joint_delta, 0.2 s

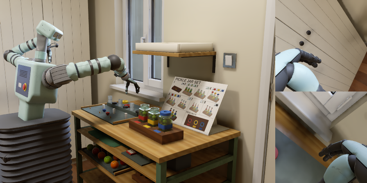R joints 107 42 -96 76 -132 76 -122, 664 -108 140, -1 -1 -100, 97 -23 -1, 70, tips 13 -2 105, 20 81 105, 5 80 106. L joints 124 127 -77 131 -161 155 -160, 305 469 346, 0 -1 -100, -41 -91 1, 81, tips 13 10 103, 18 -89 104, 3 -90 105. Torso joints 199. Base. Camera -529 -1642 525, 62 76 -19, 78 -63 -1

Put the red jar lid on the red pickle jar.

R481392514369520457455499t500500500m500500500 B500500500
